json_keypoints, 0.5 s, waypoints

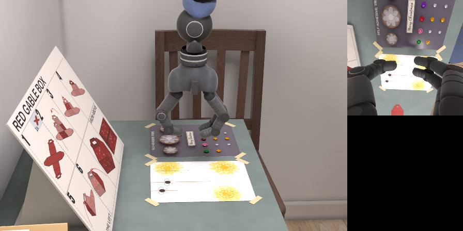R 569 -544 875, 0 0 -100, -75 66 0, 37, tips 0 -30 159, 15 29 160, -15 29 160. Base. Camera 1353 212 1426, -63 -66 -42, -73 69 1
{"arm": {"points": [569.8, -544.1, 995.1, 590.9, -563.0, 875.0, 547.9, -525.7, 875.1], "thumb": [0.0, -30.5, 158.9], "index": [15.2, 28.9, 160.1], "middle": [-15.2, 28.9, 160.1]}, "base": [0.0, 0.0, 0.000]}

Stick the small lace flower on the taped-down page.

{"arm": {"points": [571.5, -613.8, 936.0, 592.7, -632.6, 816.0, 549.3, -595.5, 816.1], "thumb": [0.0, -30.2, 158.9], "index": [15.2, 28.6, 160.3], "middle": [-15.2, 28.6, 160.3]}}
